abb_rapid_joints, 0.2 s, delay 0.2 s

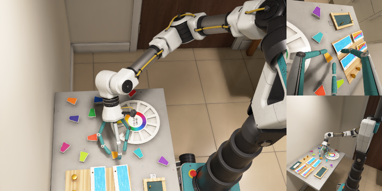R joints 37 35 -59 97 81 -67 1, 485 -6 55, -13 61 -78, 76 57 31, 56, tips 0 -35 199, 30 17 200, -30 17 200. Torso joints 449. Base. Camera 510 485 1251, -9 -53 -84, -100 3 9
MoveAbsJ [36.9,35.2,-58.9,97.2,80.5,-67.2,1.0], vmax, fine, tool0;
g_MoveTo 56.4;
Set_thumb [0.0,-34.7,199.4];
Set_index [30.1,17.0,199.8];
Set_middle [-30.1,17.0,199.8];
Set_torso [448.9];
Set_base [0.0,0.0,0.0];

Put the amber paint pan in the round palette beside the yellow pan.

MoveAbsJ [36.5,34.5,-59.2,96.0,80.1,-66.6,0.4], vmax, fine, tool0;
g_MoveTo 56.8;
Set_thumb [0.0,-34.4,199.6];
Set_index [30.4,17.1,199.8];
Set_middle [-30.4,17.1,199.8];
Set_base [0.0,0.2,0.0];
